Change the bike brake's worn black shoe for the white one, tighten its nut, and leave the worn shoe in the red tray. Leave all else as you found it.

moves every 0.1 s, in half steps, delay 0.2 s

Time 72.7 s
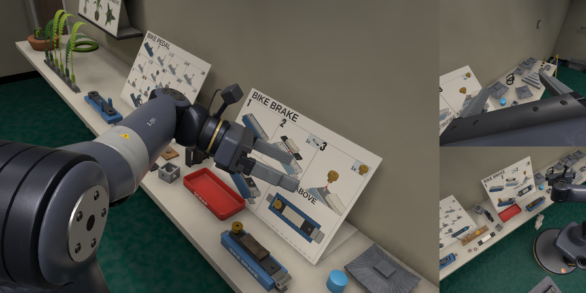C535 R536589362593529478486471405110e467549295

hold
B502505500
B509516500
R499500502 B516529500
B521539500
B521541500
B519536500
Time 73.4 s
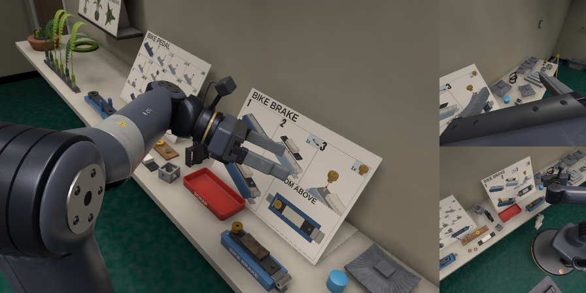C535 R532589373593529478487471405110e463549307

B512522500
hold
hold
hold
hold
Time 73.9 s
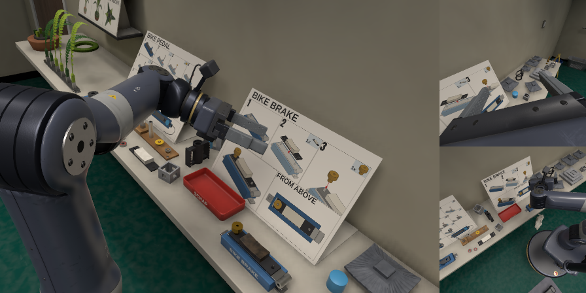C535 R527589384593529478486471405110e458549318

hold
hold
R500520502533510500500
R499538504565522503500
R499544504579530503500
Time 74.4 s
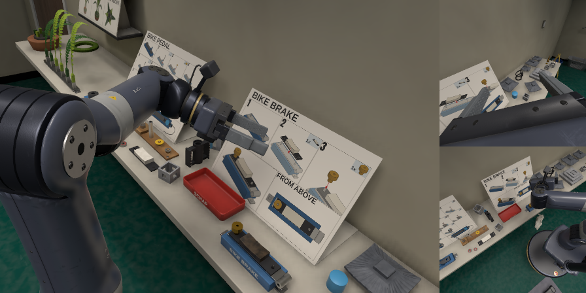C535 R527590385593531478484479403110e458549318

R499540504581534505500
R499536504577536504500
R499534504577538504500
R497532503578542506500
R497530503574544507500
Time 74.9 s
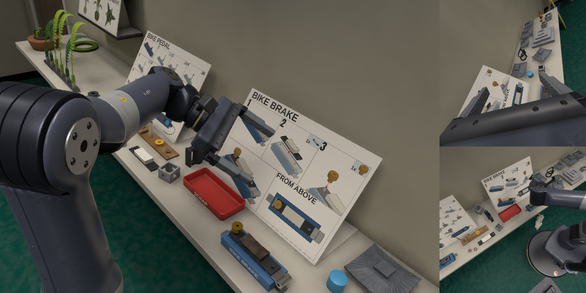C535 R526602386584551480451552430110e459549320

R497528503569548506500
R497528505569550506496
R497528503567554506500
R497528503565556507496
R497526505562558508500
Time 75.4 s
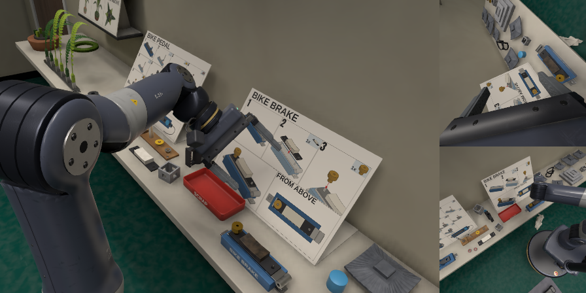C535 R526609387573566482432573495106e459549320

R497526503562560508497
R497526503558562509500
R497524503556566509497
R497524505554568509500
R497524503550568510497
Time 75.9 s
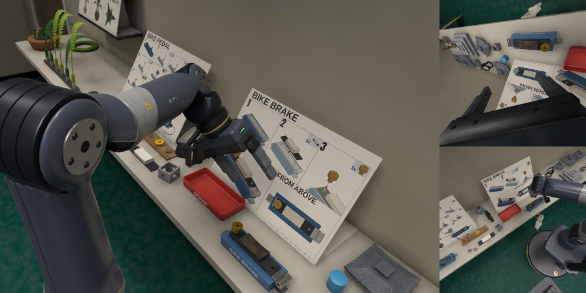C535 R525617389558580486448550570097e460549322

R497526503546572511500
R495526503544574512496
R495524505542574510500
R495524503540576513497
R495526503536578514500
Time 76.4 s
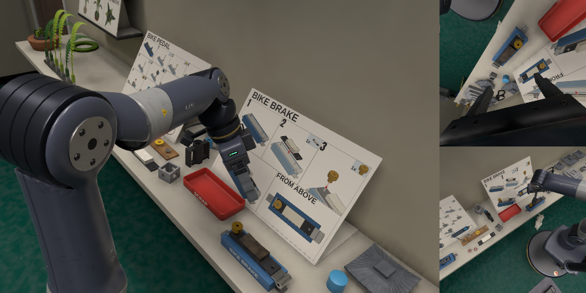C535 R523624390541591490506508599090e461549324

R497526503530578513497
R495526505529580516500
R495526505527580516496
R495528505522582515500
R495530505518582516495
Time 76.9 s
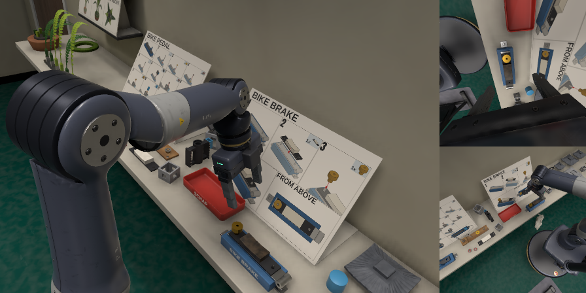C535 R522631392522597494573487567080e465550328

R495532505517582519500
R496536507515582519494
R496540509508568515500
R496546509505554513500
R498544507504530507500
